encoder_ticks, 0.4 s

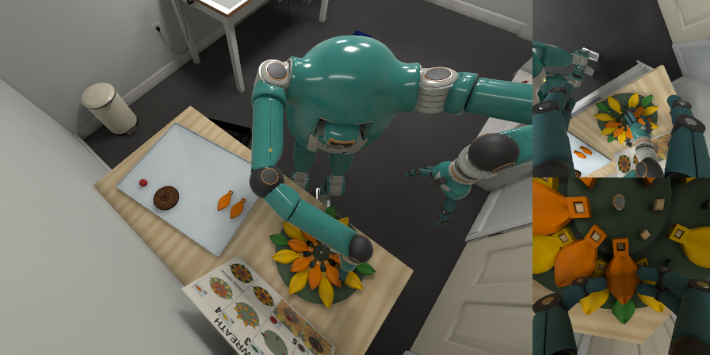R joints 103 22 -87 69 -89 71 79, 521 60 803, 1 7 -100, -98 18 0, 36, tips 0 -26 129, 12 26 130, -12 27 131. L joints 120 86 -75 128 -64 93 90, 359 223 1059, 0 1 -100, 93 36 0, 126, tips 0 75 145, 12 -74 147, -12 -74 147. Torso joints 438. Base. Camera 651 -150 1711, -42 -10 -90, -13 99 -5
3218,2301,1056,2834,1038,2861,2944,36,0,-26,129,12,26,130,-12,27,131,3411,3028,1197,3500,1324,3108,3076,126,0,75,145,12,-74,147,-12,-74,147,438,0,0,2048

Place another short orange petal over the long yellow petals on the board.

3217,2300,1055,2835,1037,2859,2944,32,0,-25,128,12,24,129,-12,25,130,3411,3028,1197,3500,1324,3108,3076,126,0,75,145,12,-74,147,-12,-74,147,438,0,0,2048
